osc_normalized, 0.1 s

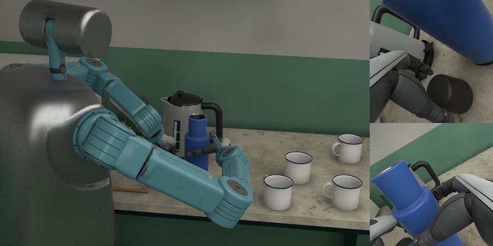R 539 17 155, -25 91 -34, 97 26 0, 96, tips 15 -12 123, 21 106 124, 4 106 125. L 472 132 73, -7 20 -98, -95 -31 0, 85, tips 15 2 125, 21 -97 126, 4 -100 125. Camera -552 -1293 952, 57 73 -39, 79 -61 2

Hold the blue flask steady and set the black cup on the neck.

[-0.013, 0.056, -0.020, 0.000, 0.000, 0.000, -1.00, 0.000, 0.000, 0.000, 0.000, 0.000, 0.000, 0.000, 0.000, 0.000, 0.000, 0.004, -0.043, 0.000, 0.000, 0.000, -0.68, 0.000, 0.000, 0.000, 0.000, 0.000, 0.000, 0.000, 0.000, 0.000]
